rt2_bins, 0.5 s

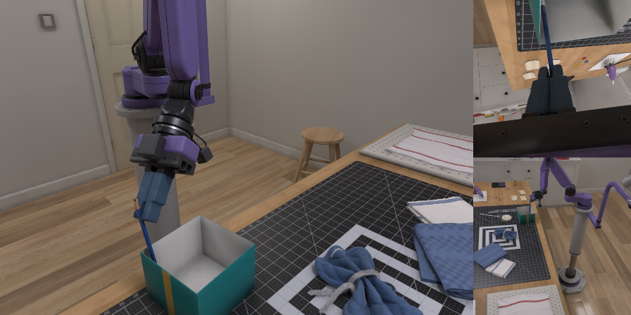R 402 -219 163, 32 -61 -72, 92 37 10, 5. Camera 789 -384 434, -67 61 -41, 68 73 -1

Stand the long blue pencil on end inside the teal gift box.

0 126 125 117 128 128 128 255
